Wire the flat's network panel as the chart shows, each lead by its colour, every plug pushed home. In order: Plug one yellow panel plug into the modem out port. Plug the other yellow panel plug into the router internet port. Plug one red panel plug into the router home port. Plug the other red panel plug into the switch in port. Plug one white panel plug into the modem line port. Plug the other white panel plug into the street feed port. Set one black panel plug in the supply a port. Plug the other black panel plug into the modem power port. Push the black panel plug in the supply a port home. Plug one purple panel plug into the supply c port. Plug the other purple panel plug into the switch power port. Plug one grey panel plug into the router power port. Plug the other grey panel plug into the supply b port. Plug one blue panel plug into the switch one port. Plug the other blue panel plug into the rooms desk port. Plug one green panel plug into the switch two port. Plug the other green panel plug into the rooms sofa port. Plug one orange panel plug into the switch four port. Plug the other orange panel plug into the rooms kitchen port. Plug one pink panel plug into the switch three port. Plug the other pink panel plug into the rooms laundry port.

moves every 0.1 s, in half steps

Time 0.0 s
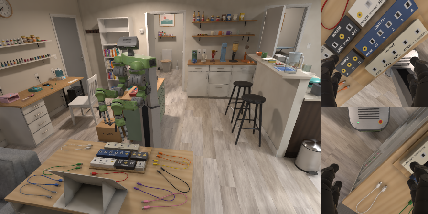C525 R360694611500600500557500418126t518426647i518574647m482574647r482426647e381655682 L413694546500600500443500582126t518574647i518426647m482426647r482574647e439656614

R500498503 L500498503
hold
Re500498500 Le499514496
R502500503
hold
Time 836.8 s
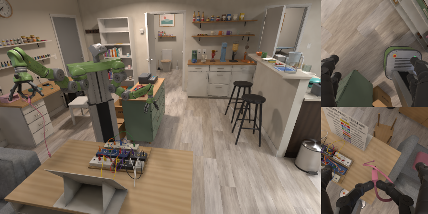C525 R290594503512595470407500464126t518417642i518582643m482510645r482492643e293580583 L464708678500600500419500442126t518574647i518426647m482426647r482574647e397673704

hold
hold
hold
hold
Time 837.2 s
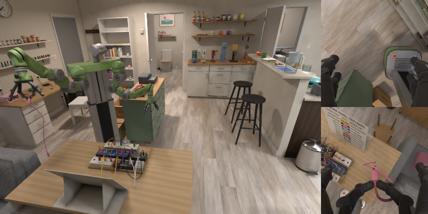C525 R290594503512595470407500464126t518417642i518582643m482510645r482492643e293580583 L464708678500600500419500442126t518574647i518426647m482426647r482574647e397673704

hold
hold
hold
hold
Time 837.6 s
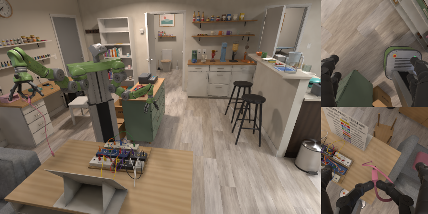C525 R290594503512595470407500464126t518417642i518582643m482510645r482492643e293580583 L464708678500600500419500442126t518574647i518426647m482426647r482574647e397673704

hold
hold
hold
hold
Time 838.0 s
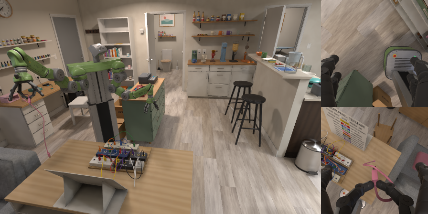C525 R290594503512595470407500464126t518417642i518582643m482510645r482492643e293580583 L464708678500600500419500442126t518574647i518426647m482426647r482574647e397673704

hold
hold
hold
hold
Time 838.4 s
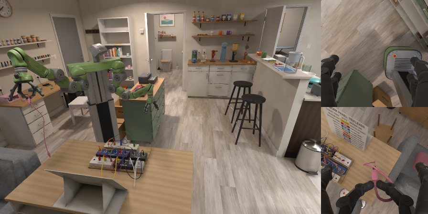C525 R290594503512595470407500464126t518417642i518582643m482510645r482492643e293580583 L464708678500600500419500442126t518574647i518426647m482426647r482574647e397673704

hold
hold
hold
hold
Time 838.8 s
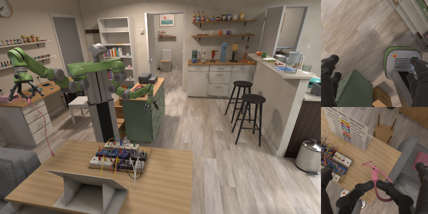C525 R290594503512595470407500464126t518417642i518582643m482510645r482492643e293580583 L464708678500600500419500442126t518574647i518426647m482426647r482574647e397673704

hold
hold
hold
hold
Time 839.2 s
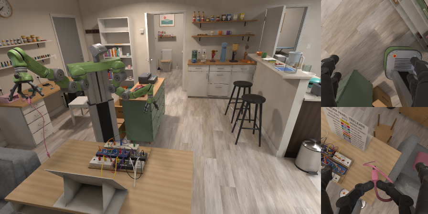C525 R290594503512595470407500464126t518417642i518582643m482510645r482492643e293580583 L464708678500600500419500442126t518574647i518426647m482426647r482574647e397673704

hold
hold
hold
hold
